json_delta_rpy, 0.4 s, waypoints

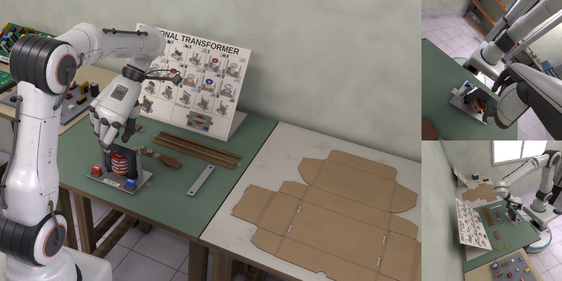R 443 5 104, 0 13 -99, -99 11 1, 16, tips 24 40 154, 24 93 157, 9 62 104, -14 57 90, -31 56 82. Base. Camera -479 -549 899, 77 24 -58, 33 -94 5

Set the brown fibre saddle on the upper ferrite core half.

{"arm": {"position": {"x": 0.5, "y": -0.3, "z": 17.0}, "rotation": {"roll": -0.1, "pitch": 0.1, "yaw": 0.0}, "thumb": {"thumb_x": 0.0, "thumb_y": -0.4, "thumb_z": 0.1}, "index": {"index_x": -0.7, "index_y": -0.9, "index_z": -0.1}, "middle": {"middle_x": 0.0, "middle_y": -0.1, "middle_z": 1.2}, "ring": {"ring_x": 0.0, "ring_y": -0.1, "ring_z": 4.0}, "little": {"little_x": 0.5, "little_y": 0.1, "little_z": 1.6}}, "base": {"forward": 0.0, "left": -0.1, "turn_left": 0.0}}
